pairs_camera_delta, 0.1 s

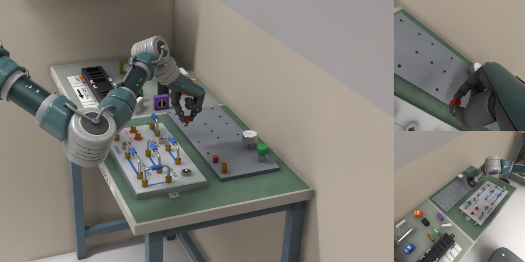R -25 -37 1723, -2 89 45, 93 -14 34, 0, tips 15 35 123, 16 57 125, 7 44 65, -10 41 58, -22 41 53. Base. Camera 840, 2 -89 -45

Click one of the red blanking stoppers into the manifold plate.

position x=-47 y=-13 z=+19 rotation rx=-0.1 ry=-0.2 rz=+0.2 grip=-1 thumb thumb_x=+4 thumb_y=+33 thumb_z=-17 index index_x=+7 index_y=-34 index_z=-19 middle middle_x=+0 middle_y=+0 middle_z=-2 ring ring_x=+0 ring_y=+0 ring_z=+0 little little_x=+0 little_y=+1 little_z=-2 | base forward=+0 left=+0 turn_left=+0.0
